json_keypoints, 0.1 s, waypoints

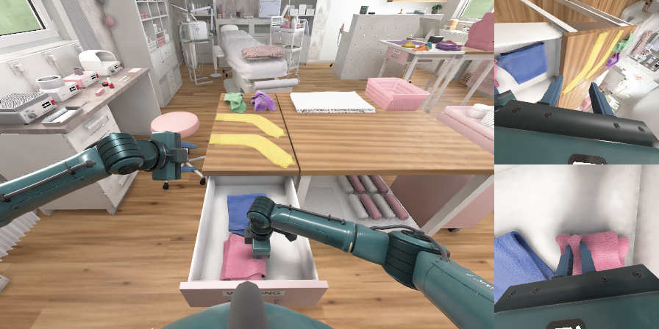R 413 -38 667, 0 -1 -100, -100 -1 0, 15. L 550 157 940, 72 -35 -60, 65 1 76, 50. Base. Head 0 40. Camera 114 0 1281, 77 0 -64, 0 -100 0
{"right": {"points": [412.9, -36.8, 787.4, 430.1, -37.5, 667.4, 395.4, -37.7, 667.4]}, "left": {"points": [463.4, 198.6, 1012.0, 572.3, 157.4, 966.4, 527.0, 156.4, 913.0]}, "base": [0.0, 0.0, 0.000], "head": [0.002, 0.700]}

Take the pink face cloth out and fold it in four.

{"right": {"points": [412.7, -37.3, 784.5, 425.9, -38.4, 664.4, 398.3, -38.6, 664.6]}, "left": {"points": [463.7, 198.5, 1011.9, 572.5, 157.3, 966.3, 527.2, 156.3, 912.9]}, "base": [0.0, 0.4, 0.000], "head": [-0.006, 0.698]}
